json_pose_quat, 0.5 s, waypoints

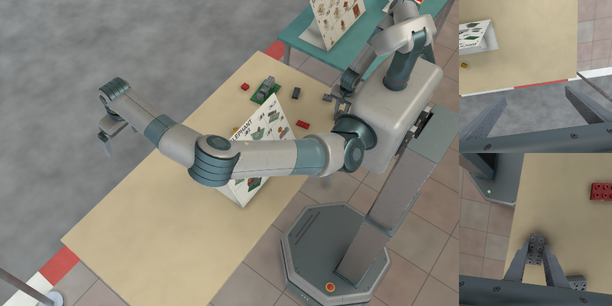R 305 -353 20, 0 0 -100, 100 7 0, 31. L 645 566 576, 21 0 -98, 0 100 0, 128. Base. Camera -126 924 1658, 37 -40 -84, -78 -63 -4
{"right": {"position": [0.305, -0.353, 0.020], "rotation": [0.001, -0.681, -0.732, -0.001], "gripper": 0.031}, "left": {"position": [0.645, 0.566, 0.576], "rotation": [0.106, 0.001, 0.994, 0.001], "gripper": 0.128}, "base": [0.000, 0.000, 0.000]}

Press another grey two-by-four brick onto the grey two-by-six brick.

{"right": {"position": [0.328, -0.345, 0.054], "rotation": [0.001, -0.681, -0.732, 0.000], "gripper": 0.000}}
